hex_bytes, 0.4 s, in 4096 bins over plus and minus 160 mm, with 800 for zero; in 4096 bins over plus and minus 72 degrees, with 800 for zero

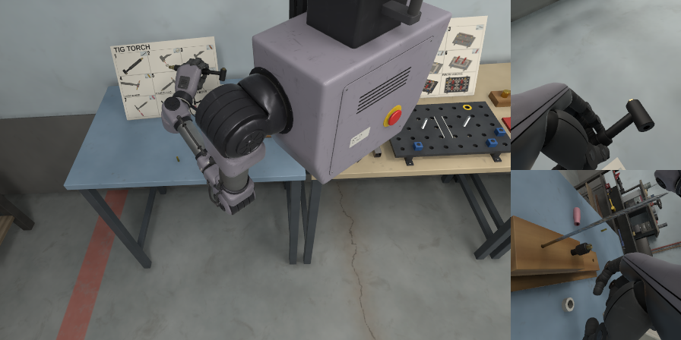R -79 894 1049, -37 87 34, -79 -10 -60, 18, tips 16 23 109, 23 69 110, 5 44 74, -11 40 66, -27 38 59. L -220 650 967, 23 37 90, -17 93 -33, 14, tips 15 -31 124, 22 -60 125, 5 -60 125, -12 -59 122, -30 -55 109. Base. Camera 1803, -6 78 63, 100 7 0

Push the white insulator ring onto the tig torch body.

84782187F800800800CFB800800800800800800800800800800800800800800800800800800800800800FFF800800800800800800800800800800800800800800800800800800
